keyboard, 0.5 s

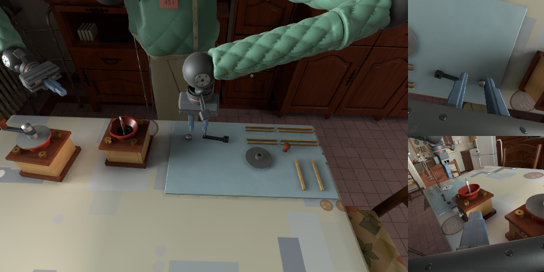R -458 530 651, 82 22 -53, -54 0 -84, 0. L 0 563 531, 0 100 0, -100 0 4, 30. Base. Camera 716, 2 75 66, 100 -3 0

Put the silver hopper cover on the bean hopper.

L> d112 f46 s6 q1
